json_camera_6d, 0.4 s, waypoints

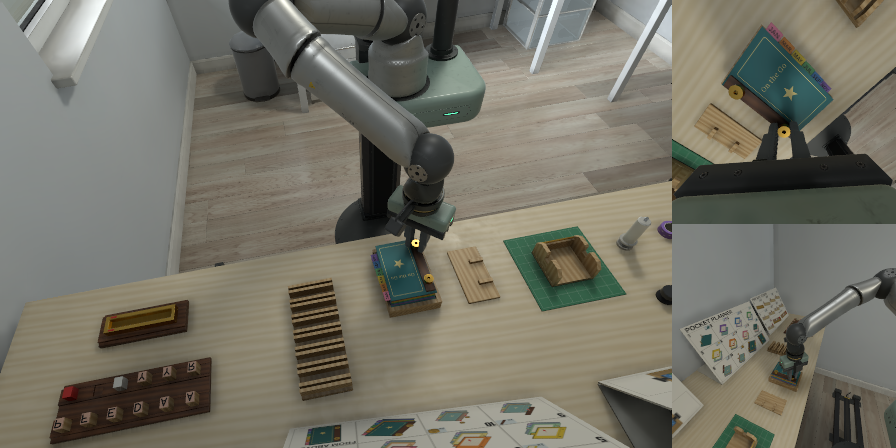R 159 37 777, 8 61 79, -84 -39 39, 17. Base. Camera 717, -8 -62 -78
{"arm": {"position": [0.159, 0.037, 0.777], "rotation": [-0.543, 0.688, -0.482, -0.836, -0.388, 0.387], "gripper": 0.017}, "base": [0.000, 0.000, 0.000]}

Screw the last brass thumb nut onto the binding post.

{"arm": {"position": [0.159, 0.038, 0.777], "rotation": [-0.996, 0.079, 0.038, -0.039, -0.787, 0.616], "gripper": 0.000}, "base": [0.000, -0.001, 0.000]}
